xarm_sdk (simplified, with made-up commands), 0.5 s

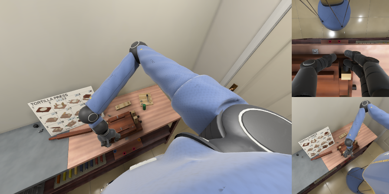R 443 62 939, -1 0 -100, 16 99 -1, 21, tips 0 -23 177, 15 21 178, -15 20 178. Base. Head -30 49. Camera 120 -41 1703, 57 -33 -75, -50 -87 0
arm.set_servo_cartesian([443.4, 61.5, 939.3, -179.7, -0.4, 170.8])
arm.set_gripper_position(118)
arm.move_thumb(0.0, -23.1, 176.5)
arm.move_index(15.2, 20.7, 177.7)
arm.move_middle(-15.2, 20.5, 177.6)
base.move(0.0, 0.0, 0.0)
head.move(-29.8, 48.7)

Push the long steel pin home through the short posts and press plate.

arm.set_servo_cartesian([438.8, 73.6, 964.5, -179.7, -0.5, 170.7])
arm.set_gripper_position(128)
arm.move_thumb(0.0, -23.8, 177.2)
arm.move_index(15.2, 21.1, 177.8)
arm.move_middle(-15.2, 22.9, 177.8)
base.move(0.6, -0.1, 0.0)
